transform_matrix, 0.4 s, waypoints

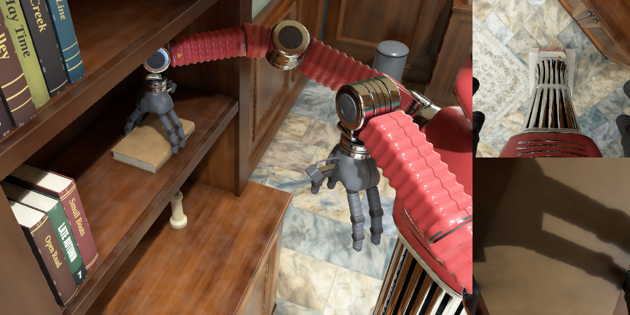R 644 -525 1285, 14 9 -99, -68 73 -3, 126, tips 18 -74 145, 18 73 146, -18 72 146, -18 -74 145. L 399 -4 1426, 1 1 -100, 1 -100 -1, 126, tips 18 74 147, 18 -74 147, -18 -74 147, -18 74 147. Camera 787 450 2043, -27 -71 -65, -93 36 0
right matrix: -0.716 -0.684 0.140 0.644 -0.678 0.729 0.095 -0.525 -0.167 -0.027 -0.986 1.285; gripper: 0.126; thumb: 0.018 -0.074 0.145; index: 0.018 0.073 0.146; middle: -0.018 0.072 0.146; ring: -0.018 -0.074 0.145
left matrix: 1.000 0.006 0.006 0.399 0.006 -1.000 0.013 -0.004 0.006 -0.013 -1.000 1.426; gripper: 0.126; thumb: 0.018 0.074 0.147; index: 0.018 -0.074 0.147; middle: -0.018 -0.074 0.147; ring: -0.018 0.074 0.147

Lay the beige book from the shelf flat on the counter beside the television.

right matrix: -0.719 -0.678 0.153 0.625 -0.672 0.734 0.095 -0.508 -0.176 -0.035 -0.984 1.301; gripper: 0.116; thumb: 0.018 -0.043 0.151; index: 0.018 0.022 0.150; middle: -0.018 0.021 0.150; ring: -0.018 -0.021 0.150
left matrix: 1.000 0.005 0.005 0.400 0.005 -1.000 0.013 -0.004 0.006 -0.013 -1.000 1.426
